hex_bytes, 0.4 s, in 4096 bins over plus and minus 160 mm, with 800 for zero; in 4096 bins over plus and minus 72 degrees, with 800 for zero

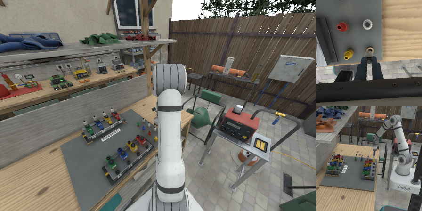R 24 626 562, 0 100 1, 70 -1 72, 10. Base. Camera 728, 0 58 81, 100 0 0

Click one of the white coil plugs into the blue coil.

8CB4FD537800800800FF8800800800
